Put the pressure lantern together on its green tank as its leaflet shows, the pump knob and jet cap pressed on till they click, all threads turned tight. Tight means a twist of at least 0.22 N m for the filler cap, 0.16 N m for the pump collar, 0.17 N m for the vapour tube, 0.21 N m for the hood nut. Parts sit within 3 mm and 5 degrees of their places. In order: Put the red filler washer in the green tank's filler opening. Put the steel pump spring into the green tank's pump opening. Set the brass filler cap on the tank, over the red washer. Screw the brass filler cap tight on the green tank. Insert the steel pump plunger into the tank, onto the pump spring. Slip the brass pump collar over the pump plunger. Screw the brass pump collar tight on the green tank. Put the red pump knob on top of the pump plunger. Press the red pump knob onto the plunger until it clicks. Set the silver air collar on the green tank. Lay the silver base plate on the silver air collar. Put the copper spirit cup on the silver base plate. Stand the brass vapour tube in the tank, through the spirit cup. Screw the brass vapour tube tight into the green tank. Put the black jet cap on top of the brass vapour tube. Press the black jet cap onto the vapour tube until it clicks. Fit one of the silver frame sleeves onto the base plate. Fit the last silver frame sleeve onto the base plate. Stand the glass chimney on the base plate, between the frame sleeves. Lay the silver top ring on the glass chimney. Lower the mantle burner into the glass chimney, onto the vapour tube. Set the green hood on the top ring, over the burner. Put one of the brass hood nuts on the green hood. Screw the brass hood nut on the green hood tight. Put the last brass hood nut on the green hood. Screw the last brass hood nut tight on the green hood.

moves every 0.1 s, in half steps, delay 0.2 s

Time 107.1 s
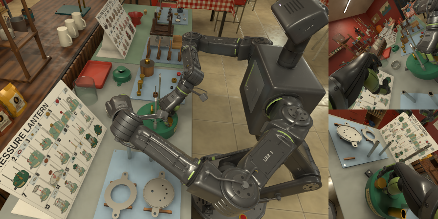C545 R511680414498600500414498449006t497532624i532561625m507545570r490541562l479540556e538634504 L471639381488593536529538412028t516483607i516424608m506456574r490460566l479461559e544620307

Rt514506498i492492496
Rt515507498i491492496
Rt516508498i492492496
Rt516509498i492491497
Rt515510498i494489497
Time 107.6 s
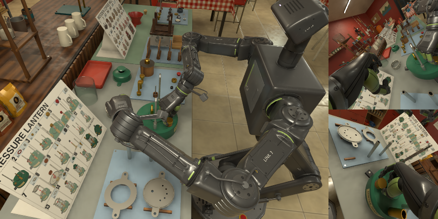C545 R511680414498600499414498449012t501528623i526565625m507545570r490541562l479540556e538634504 L471639381488593536529538412028t516483607i516424608m506456574r490460566l479461559e545620307

Rt511510498
Rt510504499i499493498
Rt508496501i500502500
Rt508492501i500506500
hold
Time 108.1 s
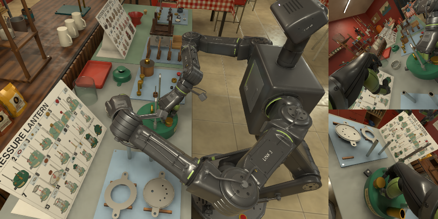C545 R510680415498600500414498450014t507527623i515567625m507545570r490541562l479540556e538634505 L471639382488593536529538412028t516483607i516424608m506456574r490460566l479461559e545620307

hold
hold
hold
hold
R502500502i500501500m500499503r500500502l500500501
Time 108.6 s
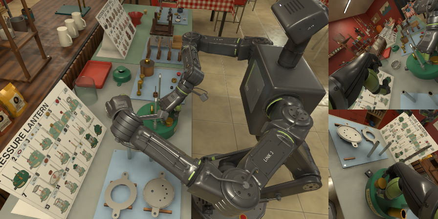C545 R511680414498600500414498449025t515519624i515573625m507545570r490541562l479540556e538634504 L471639381488593536529538412028t516483607i516424608m506456574r490460566l479461559e545620307

Ri500501501m500499505l500499503
Rt500501501r500499503
R502496502500500498500t500510500i500490500
R502496500502500496500t500506499i500494499m499500500
R502496500t500504500i500495500
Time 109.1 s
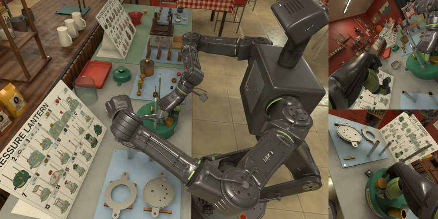C545 R511680414498600500414498449025t515519624i515575626m507544574r490541565l479539559e538634504 L471639381488593536529538412028t516483607i516424608m506456574r490460566l479461559e544620307

Rt501507499i501493499m500500499
Rt502516497i502485497m500500497r500500497l500500497
Rt502523493i502479493l501500497
Ri502479493m500500497r500500497
Rt503523493i503478493m500500497r500500497l501501498
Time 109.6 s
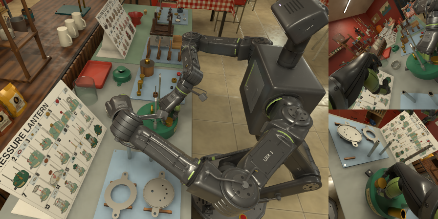C545 R511680414500600501414501449018t515523625i516569626m506544573r490540565l478539559e537634504 L471639381488593536529538412028t516483607i516424608m506456574r490460566l479461559e544620307

Rm500500497l501501498
Rm500500497r500500497l500500498
Rm500500497r500501497l500500498
R502496502500506500500
R502496502500514500500m500500497r500501497l500501498
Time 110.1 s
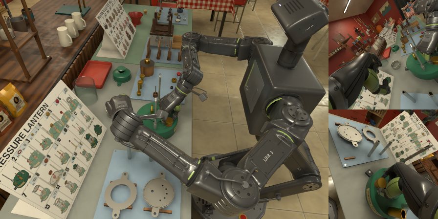C545 R511680414500600500414500449017t514524624i516569625m506544568r490540560l479540555e537634504 L471639381488593536529538412028t516483607i516424608m506456574r490460566l479461559e545620307

R502496500500520500500
R502496502500522500500
R500496502500522500500t506523494m500501498r500501499l500501499
R500496502500520500500
R502496502500520500500
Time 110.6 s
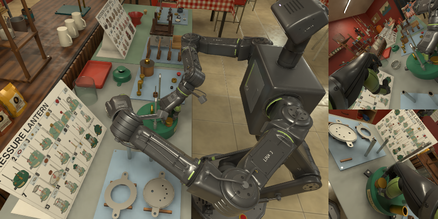C545 R511680414501600500408501461017t512524624i516569625m506544564r490541557l478541552e536634501 L471639381488593536529538412028t516483607i516424608m506456574r490460566l479461559e545620307

R502496500500522500500
R502496500500522500500
R502498502500520500500t509523493r499501499
R502498502500520500500
R500496502500522500500
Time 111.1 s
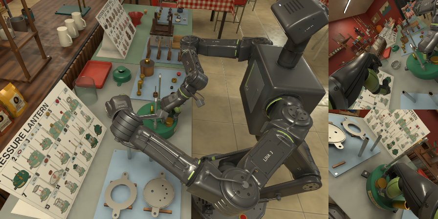C545 R511680414501600500402501480017t511524624i516568625m506545562r490542556l478542551e535635496 L471639381488593536529538412028t516483607i516424608m506456574r490460566l479461559e544620307

R500496502500522500500
R500498500500522502500e494498476
R502498500500518502500t512523494i501480494
R502496502500512500500
R502496502500510500500t514524493
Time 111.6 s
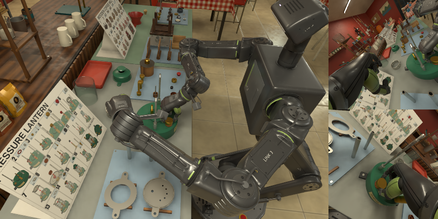C545 R511680414500600500400500499017t510524624i517567625m506545562r489543556l478542551e534636491 L471639381488593536529538412028t516483607i516424608m506456574r490460566l479461559e544620307

R502498502500508500500
R502498502500498500500
hold
Rt514524493i502481494
hold
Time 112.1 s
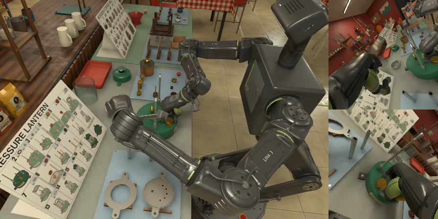C545 R511680414500600500400500504017t511524624i516568625m506545562r489543556l478542551e533636490 L471639381488593536529538412028t516483607i516424608m506456574r490460566l479461559e544620307

hold
Rt510517496i501486496
Rt503505499i500496499
Rt499499500i500501500
Rt499497500i500503500
Rt500495500i500505500m500500501r500500501
Rt503490500i500511500m500499505r500499502l500500503
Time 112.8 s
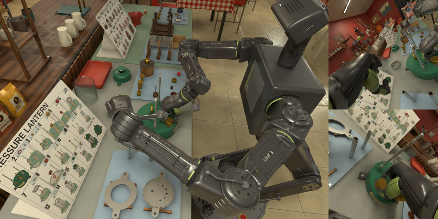C545 R511680414500600500400500503020t511522624i516570625m506545562r489543556l478542551e533636490 L471639381488593536529538412028t516483607i516424608m506456574r490460566l479461559e544620307

Rt503493500i499508500m500498507r500498506l501498505
Rt502497500i499504500m500499507r500499504l500499503
Rt501500500m500500506l501498504
Rm500501504r501498503l501499504
R502490502m500500503r501498504l501499503
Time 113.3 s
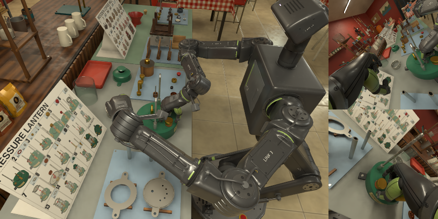C545 R511680414500600500400500503032t514514624i515579625m506543570r490541561l478540555e533636490 L471639381488593536529538412028t516483607i516424608m506456574r490460566l479461559e544620307

R504458506r500499503l500500502
R507430515m500500501l500500501e497444508
R517428541500498502500r500501501e503428540
R530442566r500501501e516432567 Le498508502
R539468587500498502500r500501501e530456588
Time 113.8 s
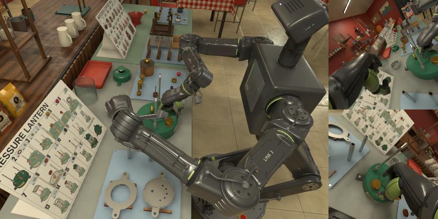C545 R512669416500600500400500503032t514514624i515579626m506543574r490539565l478539559e533630491 L471639381488593536529538412028t516483607i516424608m506456574r490460566l479461559e545620307

R540484597500498502500e542476595
R535498601500496502500
R523502602500496502500
R501496602500496502500
R478500598500496502500
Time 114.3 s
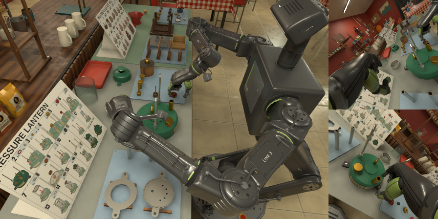C545 R521664438497600500400497501032t514514624i515579626m506543574r490540566l479539560e543621515 L471640381489593536529537412028t516483607i516424608m506456574r490460566l479461559e544621308

R455498590500498504500
R436498580500498504500
R426500571500496504500
R425502565
R434516554500498504500
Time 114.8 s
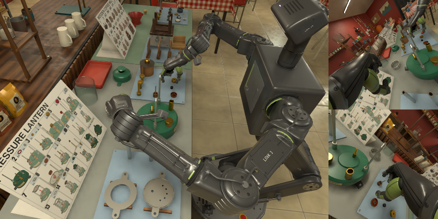C545 R512664464495600499400495498032t514514624i515579626m506543574r490540566l479539560e564624538 L471639382488593536529538412028t516483607i516424608m506456574r490460566l479461559e544621308

R449532542
R468544527
R485544511
R496534502
R500520500
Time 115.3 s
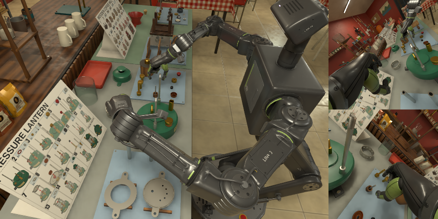C545 R496672478493600499400493496032t514514624i515579626m506543574r490540566l479539560e569628541 L471639382488593536529538412028t516483607i516424608m506456574r490460566l479461559e544621308

R502508500
hold
R502500500
hold
hold
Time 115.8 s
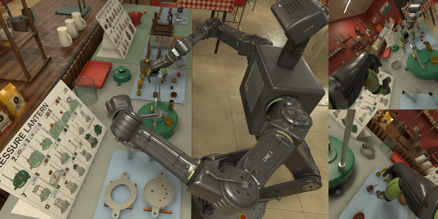C545 R495676478492600500400492496032t514514624i515579626m506543574r490540566l479539560e570630541 L471639382488593536529538412028t516483607i516424608m506456574r490460566l479461559e544621307

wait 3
R502498498
hold
hold
R502500500t501501500i500499500
R502510500500498500500t501512500i500488500
R502522500e502500502
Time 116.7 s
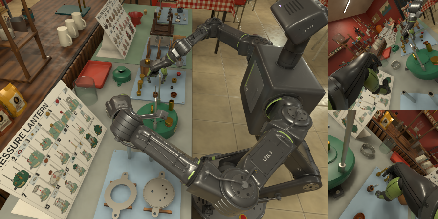C545 R495676477492600500400492496032t514514624i515579626m506543574r490540566l479539560e569630541 L471639381488593536529538412028t516483607i516424608m506456574r490460566l479461559e544621307

R502528500t500511500i500488500e502504502
R500526500500498502500t500503500
R502522500t500503500i500496500
R502514500t500504500
R502506500t500504499i501494498m500500499
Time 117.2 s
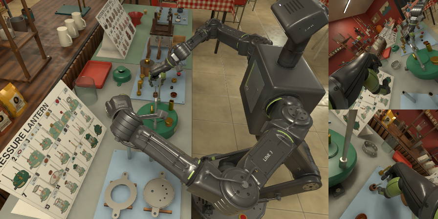C545 R495683477492600500400492494013t515527624i515565626m506543574r490540566l479539560e570632541 L471639382488593536529538412028t516483607i516424608m506456574r490460566l479461559e544621307

R502502500t500502500i500499500m500501500
Rm500500501
Rm500500501
hold
hold
R502498502
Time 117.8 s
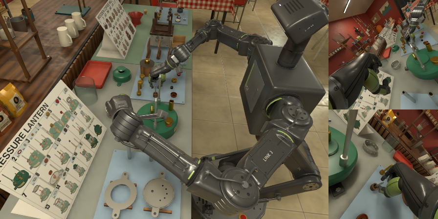C545 R495685477492600500401492494008t515530625i515563626m506544575r490540566l479539560e570633541 L471639381488593536529538412028t516483607i516424608m506456574r490460566l479461559e544621307

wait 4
Rt500506500i501494500
hold
Rt500506500i501493500
Rt500505500i501494500
Rt499505500i500494500
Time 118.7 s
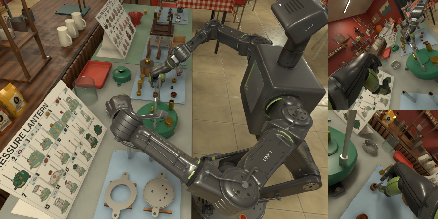C545 R495685478492600500401492494004t515533625i516560626m506544575r490540566l479539560e570633541 L471639381488593536529538412028t516483607i516424608m506456574r490460566l479461559e544621307

Rt500501499
Rt501505498i501493497m500500498r500500499l500500499
Rt502510496i502491496m500500497r500500497l501500497
Rt501512496i501494497m500500497
Rt501511497m500500497r500500497l501501497
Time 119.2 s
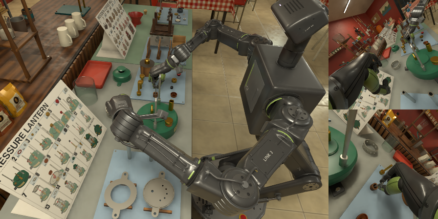C545 R495685478492600500401492494000t515535625i516552626m506544574r490540566l479539559e570633541 L471639381488593536529538412028t516483607i516424608m506456574r490460566l479461559e544621307

Rm500500497r500500497
Ri501496498m500500497l500500498
Ri501496498m500500497r500500497l500500498
R502494502
R502488502m500500497r500501497l500501498
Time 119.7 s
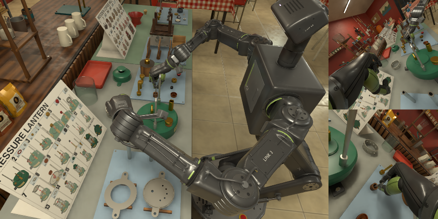C545 R495685478492600500401492494000t515535625i517551625m506544569r490540561l479540555e570633541 L471639381488593536529538412028t516483607i516424608m506456574r490460566l479461559e544621307

R502482500
R502480500m500500497l500501498
R500478500r499501499
R500478500
R502478500500500498500t502511496m500501499r500501499l500501499
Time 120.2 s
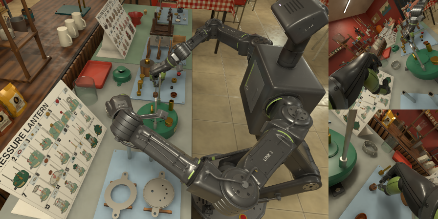C545 R495682478492600499400492494000t515535625i517551625m506544565r490541557l479541552e570632541 L471639382488593536529538412028t516483607i516424608m506456574r490460566l479461559e544621307

R502480500
R502478500
R504474500
R508470497
R510464495
